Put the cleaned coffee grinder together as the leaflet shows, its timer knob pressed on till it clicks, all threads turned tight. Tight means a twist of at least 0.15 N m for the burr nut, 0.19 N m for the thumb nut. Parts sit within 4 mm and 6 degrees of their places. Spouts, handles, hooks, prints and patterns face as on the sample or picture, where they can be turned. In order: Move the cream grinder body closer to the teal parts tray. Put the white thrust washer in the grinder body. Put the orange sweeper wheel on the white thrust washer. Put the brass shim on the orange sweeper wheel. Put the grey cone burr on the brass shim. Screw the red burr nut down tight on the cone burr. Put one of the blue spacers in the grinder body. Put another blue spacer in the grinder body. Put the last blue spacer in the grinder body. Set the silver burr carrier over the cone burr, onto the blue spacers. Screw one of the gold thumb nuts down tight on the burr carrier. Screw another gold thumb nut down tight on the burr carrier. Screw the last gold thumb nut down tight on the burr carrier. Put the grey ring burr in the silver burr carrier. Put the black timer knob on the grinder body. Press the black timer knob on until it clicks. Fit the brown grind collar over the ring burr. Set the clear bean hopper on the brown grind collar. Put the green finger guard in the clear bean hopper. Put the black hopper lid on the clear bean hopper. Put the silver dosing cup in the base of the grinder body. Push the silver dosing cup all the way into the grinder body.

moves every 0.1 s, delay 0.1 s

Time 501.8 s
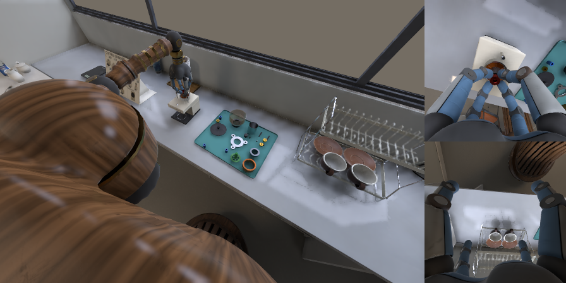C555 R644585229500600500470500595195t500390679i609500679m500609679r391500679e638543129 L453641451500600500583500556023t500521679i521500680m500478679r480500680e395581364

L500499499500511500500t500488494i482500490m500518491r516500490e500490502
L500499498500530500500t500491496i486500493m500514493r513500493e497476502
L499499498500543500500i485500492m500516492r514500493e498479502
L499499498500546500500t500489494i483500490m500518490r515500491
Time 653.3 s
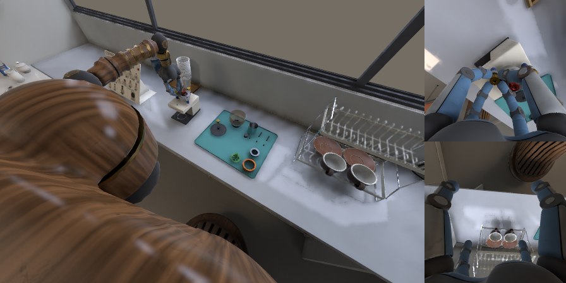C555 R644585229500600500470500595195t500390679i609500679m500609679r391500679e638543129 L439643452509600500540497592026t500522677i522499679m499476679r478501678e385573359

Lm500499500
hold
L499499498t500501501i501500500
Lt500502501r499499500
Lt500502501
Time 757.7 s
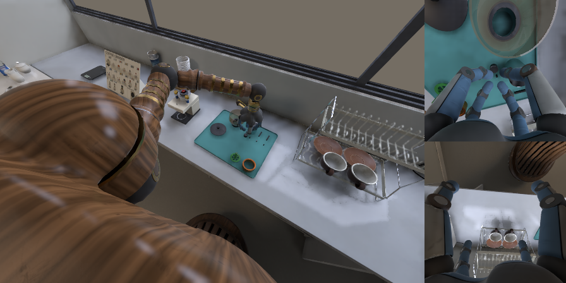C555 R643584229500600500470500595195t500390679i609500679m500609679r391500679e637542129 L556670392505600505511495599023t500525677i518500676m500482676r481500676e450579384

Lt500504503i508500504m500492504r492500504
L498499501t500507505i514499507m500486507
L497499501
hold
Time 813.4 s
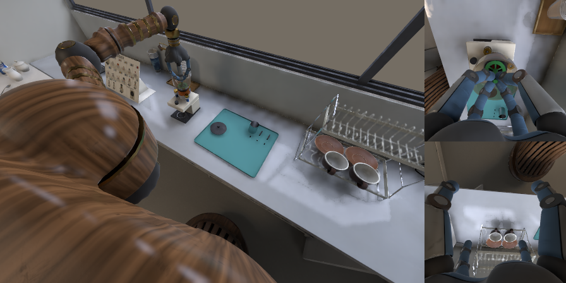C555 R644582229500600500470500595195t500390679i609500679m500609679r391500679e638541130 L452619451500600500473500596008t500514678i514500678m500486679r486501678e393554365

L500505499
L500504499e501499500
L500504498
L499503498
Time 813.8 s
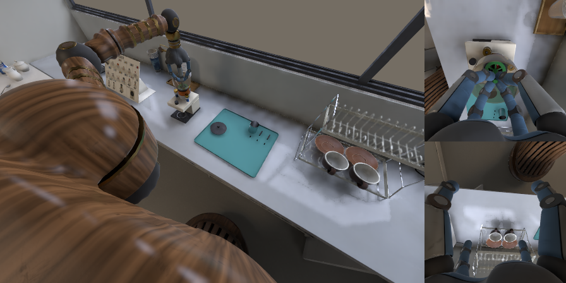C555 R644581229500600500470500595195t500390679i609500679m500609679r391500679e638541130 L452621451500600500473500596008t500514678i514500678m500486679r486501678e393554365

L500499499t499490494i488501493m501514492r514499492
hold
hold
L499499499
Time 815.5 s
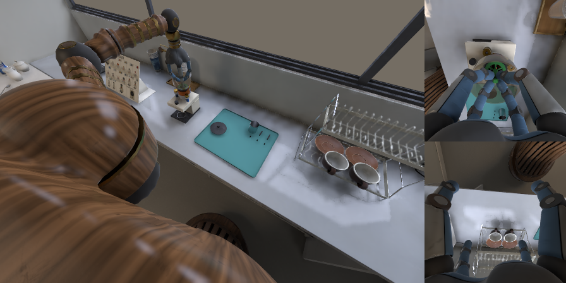C555 R644581229500600500470500595195t500390679i609500679m500609679r391500679e638541130 L452620451500600500473500596014t500517679i517500678m500483679r483501678e393554365

L502479497
L505472494t500502500i502500500m500497499r497499500
L515469486t500503500i504500500m500496499r497500500e504483501
L526471478t500503500m500497500e505482501
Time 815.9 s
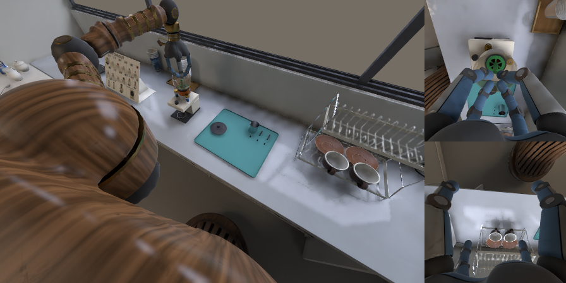C555 R644581229500600500470500595195t500390679i609500679m500609679r391500679e638541129 L456610448500600500473500596019t500519679i519500678m500481678r481500678e393548364

L535485472e505491502
L540502468e506500504
L540515468e507507506
L538521469e508510507
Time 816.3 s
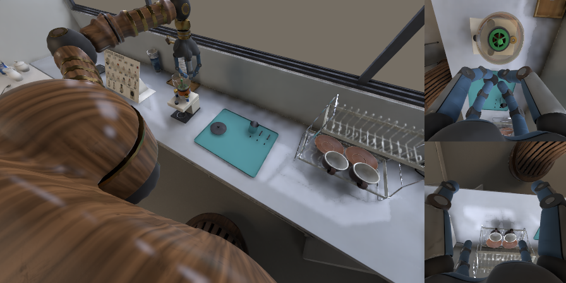C555 R644582230500600500470500595195t500390679i609500679m500609679r391500679e638541130 L472609436499600501473499596022t500521679i521500678m500479679r480500678e395547366

L538524469e510511508
L538524469e512512509
L537524470e514512510
L537526470e516513511
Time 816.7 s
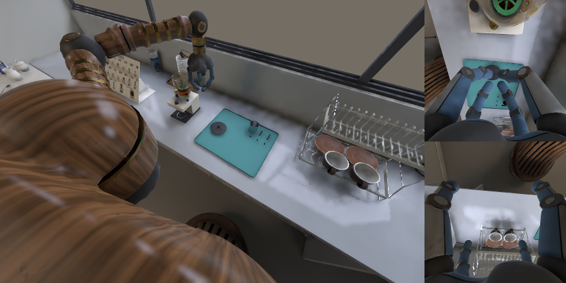C555 R644581229500600500470500595195t500390679i609500679m500609679r391500679e638541130 L490619422500600501473499596022t500521679i521500678m500479679r480500678e400551369

L534530471
L531534474
L527539478
L523543481e516523508
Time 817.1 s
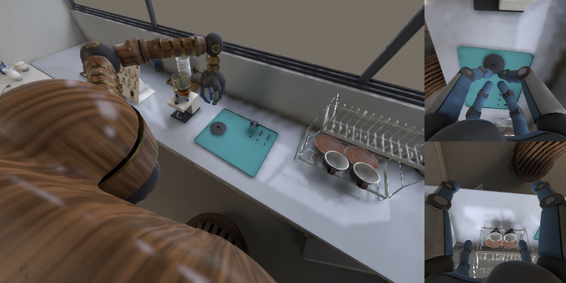C555 R644581229500600500470500595195t500390679i609500679m500609679r391500679e637541130 L504635411499600500473500596022t500521679i521500678m500479679r480500678e407560374

L517548485e513524506
L512549489e511528504
L506546493e509529502
L502539497e505523500
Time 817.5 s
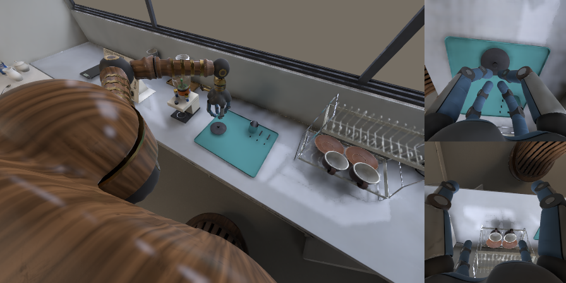C555 R643581229500600500470500595195t500390679i609500679m500609679r391500679e637541130 L510657406499600500473500596022t500521679i521500678m500479679r480500678e411571375

L500528498
L499515499
L499506499
hold
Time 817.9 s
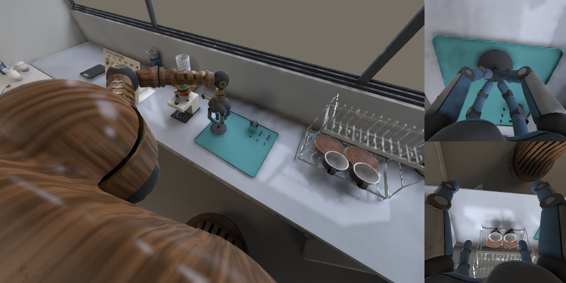C555 R643582229500600500470500595195t500390679i609500679m500609679r391500679e637541130 L510666406500600500473500596022t500521679i521500678m500479679r480500678e412576375

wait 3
L499499500
hold
L499499500
hold
hold
L499505500
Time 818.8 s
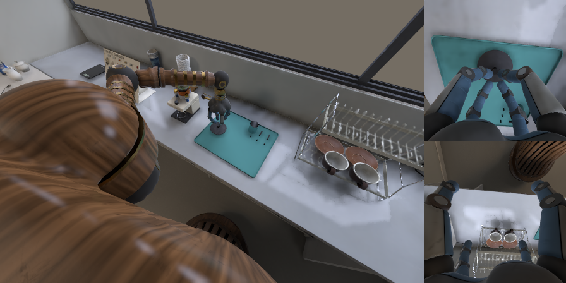C555 R643582229500600500470500595195t500390679i609500679m500609679r391500679e637541130 L510665406500600500473500596022t500521679i521500678m500479679r480500678e412576375

L499511500
L499516499
L499519499
L499516499
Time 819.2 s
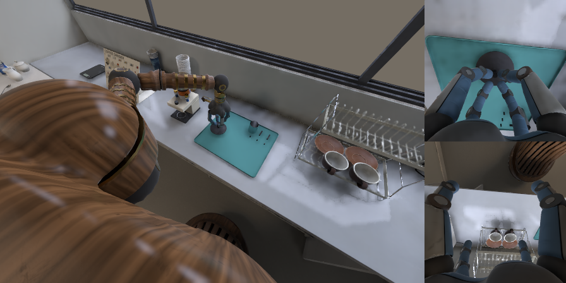C555 R643582229500600500470500595195t500390679i609500679m500609679r391500679e637541130 L510672406500600500473500596022t500521679i521500678m500479679r480500678e413580375

L499511499
L499507499
L499506500
L499503500
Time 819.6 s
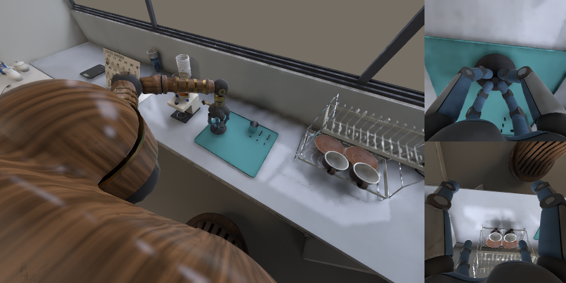C555 R643582229500600500470500595195t500390679i609500679m500609679r391500679e637541130 L510676406500600500473500596022t500521679i521500678m500479679r480500678e413583374

hold
Lt500498500i498500500m500503500r502500500
Lt500495500i496500500m500505500r504500500
Li496500500m500505500
Lt500495500i495500500m500500499r505500500
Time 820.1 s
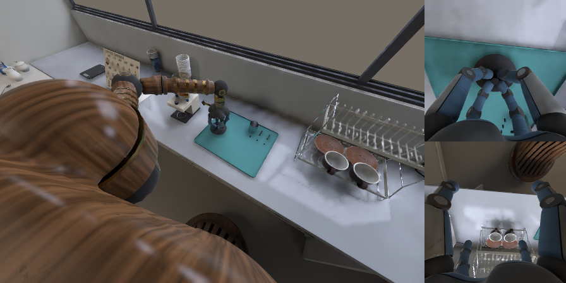C555 R643582229500600500470500595195t500390679i609500679m500609679r391500679e637541130 L510677406500600500473500596017t500518679i519500679m500481679r482500679e413583374

Lt500501500i495500500m500499499r499500500
Lt500497498i496500498m500507497r504500498
Lt500493496i490500494m500514494r511500494
Lt500491495i488500492m500515493r514500492
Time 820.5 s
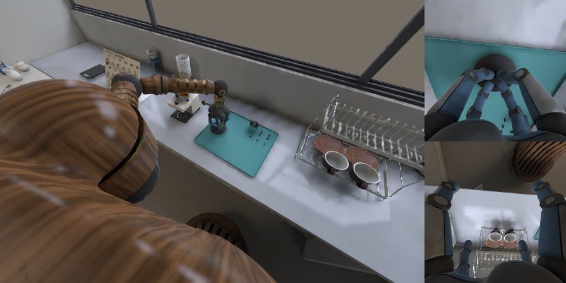C555 R643582229500600500470500595195t500390679i609500679m500609679r391500679e637541130 L510677406500600500473500596015t500517679i517500679m500482679r482500679e413583374

Lr513500493
Li489499494
Lr512500494
L499496499e502495502
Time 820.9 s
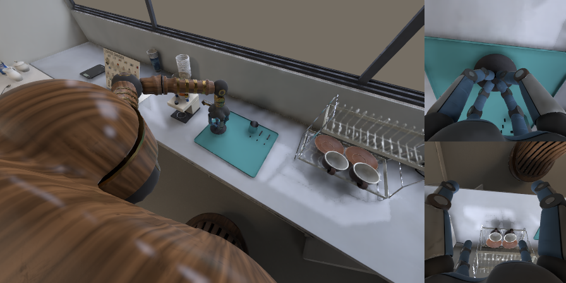C555 R643582229500600500470500595195t500390679i609500679m500609679r391500679e637541130 L510677406500600500473500596013t500516678i516500678m500483679r483500678e413583374

L499493499
L499489499
L499487499
L500486499
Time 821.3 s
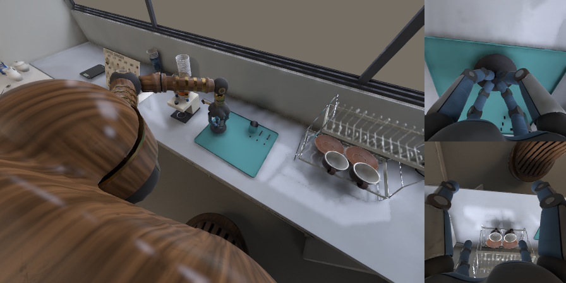C555 R643581229500600500470500595195t500390679i609500679m500609679r391500679e637541130 L510673406500600500473500596013t500516678i516500678m500483679r483500679e413580375

L500487499m500514493r513500493
L499491500t500490495i487499493m500516492r514500492
Lt500489494i485499491m500518490r516500490
Lr517500490
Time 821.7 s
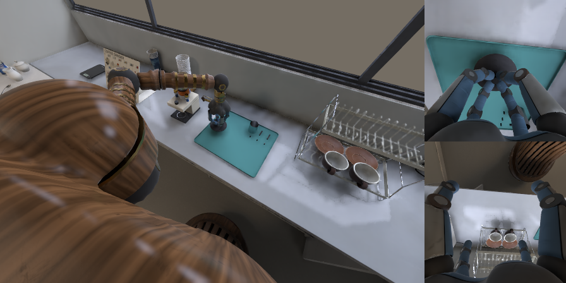C555 R643581229500600500470500595195t500390679i609500679m500609679r391500679e637541130 L510669406500600500473500596013t500516678i516500678m500484679r484500678e412578375

Lm500518489
L499498499
L499492499
L499484499
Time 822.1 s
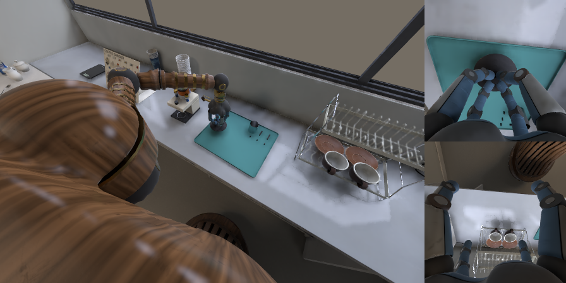C555 R643581229500600500470500595195t500390679i609500679m500609679r391500679e637541130 L510668406500600500473500596013t500516678i516501678m500484679r484500678e412578375

L499471499e499483502
L500459499e500475503
L499451500
L498449501
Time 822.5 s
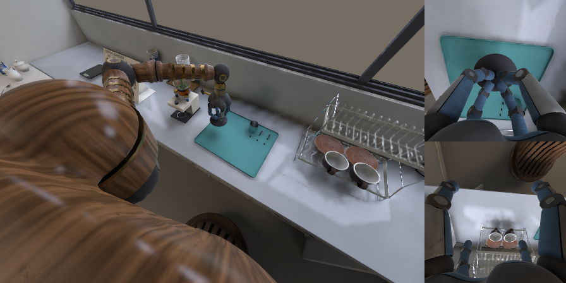C555 R643581229500600500470500595195t500390679i609500679m500609679r391500679e637541130 L510651406500600501473500596013t500516678i516501678m500484679r484500678e411568375

L496448502e498472501
Re502500502 L492448505e497471499
L486450510e493473496
L481454514e493475495
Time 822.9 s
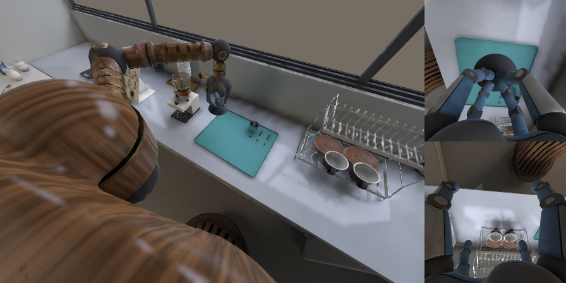C555 R643581229500600500470500595195t500390679i609500679m500609679r391500679e637541130 L506628409500600501473499596013t500516678i516501678m500484679r484500678e408556374

L476458517
L471462521
L467467524
L465472526e489487492
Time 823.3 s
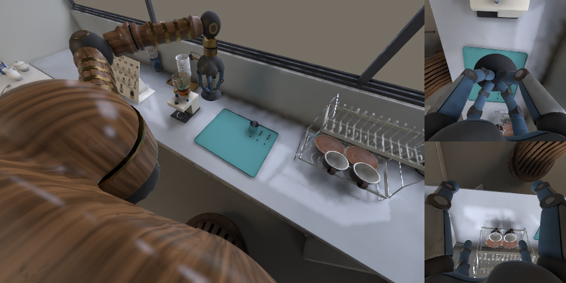C555 R644581229500600500470500595195t500390679i609500679m500609679r391500679e637541130 L495611418500600500474500596013t500516678i516501678m500484678r484500678e402548370

L462476528e490486492
L462478529i486499492m499519489r516501491e490489492
L461479528e493492494
L462479528e495492495
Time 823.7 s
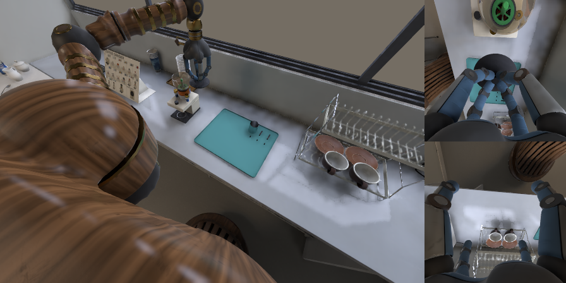C555 R644581229500600500470500595195t500390679i609500679m500609679r391500679e638541130 L478601431500600500474501596013t500516678i516501678m500484678r484501678e397543366

L461481529e497494497
L460484529e499496499
L460494530t501488493m500519489e500499500
L463504528e501503501
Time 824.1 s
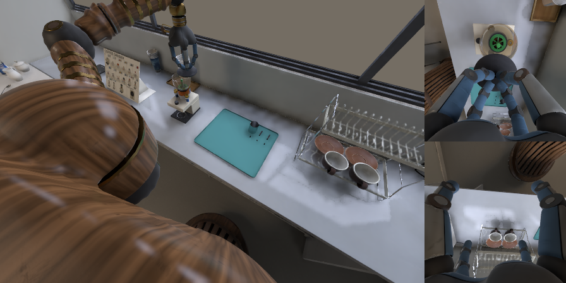C555 R644582229500600500470500595195t500390679i609500679m500609679r391500679e638541130 L460596445501600499473501596013t500516678i516501678m500484678r484501678e395542365

L473516520e500510502
L485524510e499513502
L494520503e499510501
L498511500
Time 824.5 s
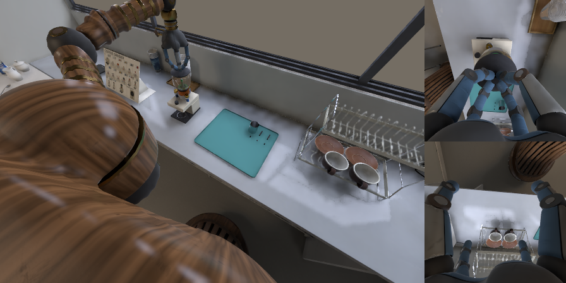C555 R644581229500600500470500595195t500390679i609500679m500609679r391500679e638541129 L453604451500600499473501596012t500516678i516501678m500484678r484501678e395546365

L500504498
hold
hold
hold
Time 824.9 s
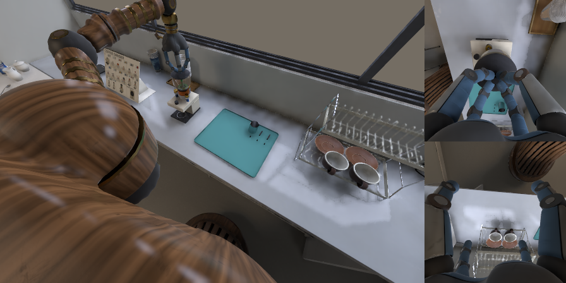C555 R644581229500600500470500595195t500390679i609500679m500609679r391500679e638541130 L452605451500600500473500596012t500516678i516501678m500484678r484501678e394547365

Lt501488494i487500493
hold
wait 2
L500500498t501488493m499520488
L500501498
